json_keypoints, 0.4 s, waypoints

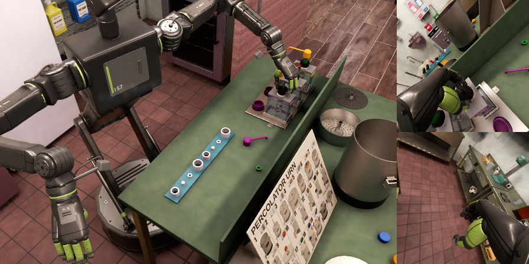R 540 -396 265, 1 0 -100, 93 -37 1, 50, tips 15 14 124, 21 79 125, 4 80 125, -12 80 122, -27 82 109. L 378 536 156, 0 0 -100, -99 -12 0, 32, tips 16 -23 124, 25 -71 125, 6 -70 125, -10 -40 58, -21 -40 53. Base. Camera 1016 -423 1066, -54 43 -73, 63 78 -1
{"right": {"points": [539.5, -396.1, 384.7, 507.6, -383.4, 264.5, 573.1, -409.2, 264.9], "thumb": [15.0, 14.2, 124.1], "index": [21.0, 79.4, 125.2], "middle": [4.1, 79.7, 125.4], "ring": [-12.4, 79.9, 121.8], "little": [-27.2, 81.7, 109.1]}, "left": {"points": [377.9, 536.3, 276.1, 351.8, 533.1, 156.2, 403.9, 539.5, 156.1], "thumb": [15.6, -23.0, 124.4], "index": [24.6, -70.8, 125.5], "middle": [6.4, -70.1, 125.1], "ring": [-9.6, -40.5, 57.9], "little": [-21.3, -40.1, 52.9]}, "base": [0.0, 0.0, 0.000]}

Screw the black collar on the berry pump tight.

{"right": {"points": [539.4, -395.7, 384.8, 507.4, -383.1, 264.6, 573.0, -408.9, 265.0], "thumb": [15.1, 14.8, 124.5], "index": [20.9, 79.7, 125.2], "middle": [4.0, 79.5, 125.4], "ring": [-12.5, 80.6, 121.7], "little": [-27.1, 81.8, 109.1]}, "left": {"points": [379.0, 536.3, 274.9, 362.0, 545.0, 155.0, 395.9, 527.6, 154.9], "thumb": [17.3, -49.2, 116.3], "index": [22.6, -56.4, 122.1], "middle": [6.1, -57.5, 121.1], "ring": [-9.7, -41.3, 56.6], "little": [-21.2, -40.9, 52.0]}, "base": [0.1, -0.1, 0.000]}
